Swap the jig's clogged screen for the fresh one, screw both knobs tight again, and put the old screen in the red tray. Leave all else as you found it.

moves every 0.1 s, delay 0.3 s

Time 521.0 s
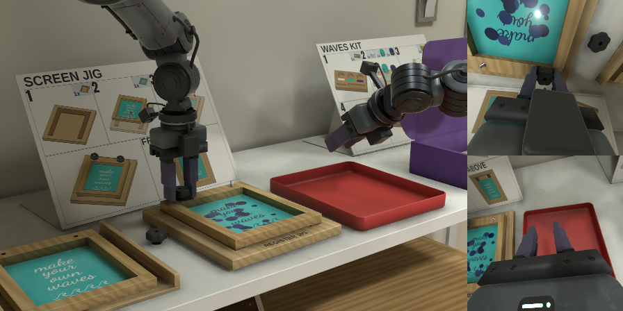C517 R549588561453562563580500560034e654519541 L473606537500600500425500434034e454502475

L499500500500444500500
L500500500500444500500
L500500500500444500500
L500500501500444500500
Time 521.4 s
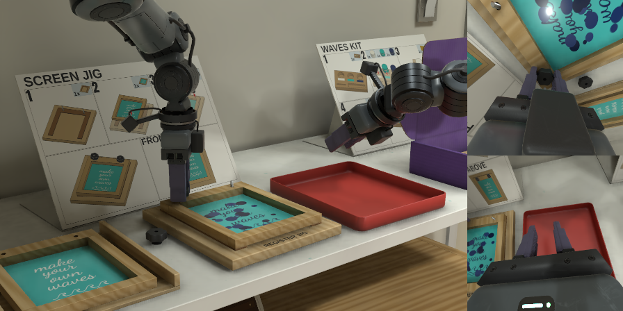C517 R549588561453562563580500560034e654519541 L473606537500600500503500400034e455508472

L500500501500444500500e503508496
L500500500500444500500
L500500500500444500500
L500500500500444500500
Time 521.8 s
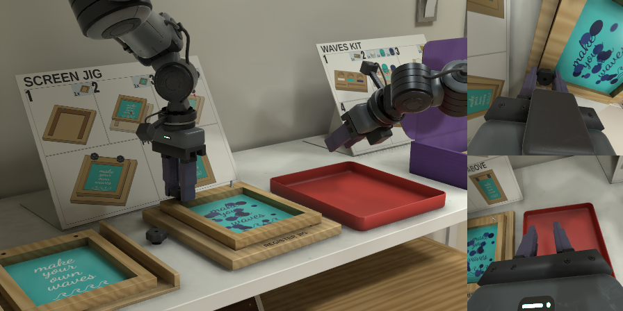C517 R549588561453562563580500560034e654519541 L473606537500600500578500438034e457513470

L500500500500444500500
L500500501500443500500
L500500501500443500500
L500500501500446500500
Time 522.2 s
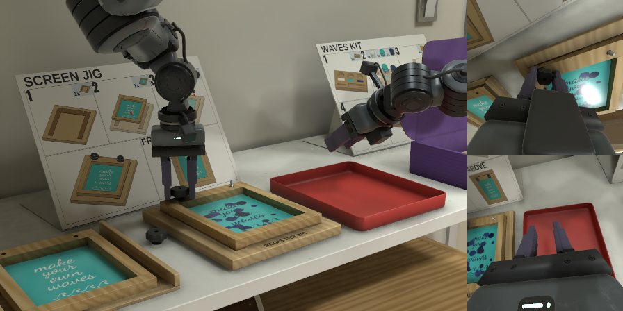C517 R549588561453562563580500560034e654519541 L473606537500600500600500509034e459517468

L500500501500455500500
L500500501500466500510
L500500501500481500507
hold
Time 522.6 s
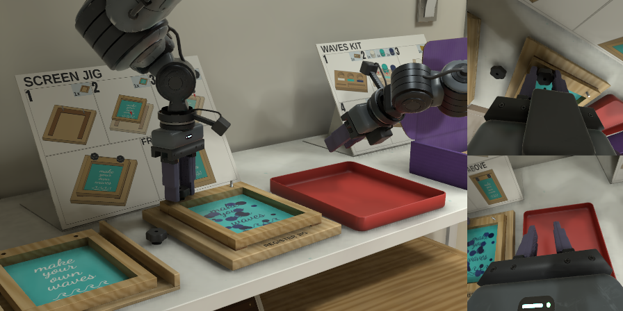C517 R549588561453562563580500560034e654519541 L473606537500600500549500587034e462522466

hold
hold
hold
L500500499500503500500
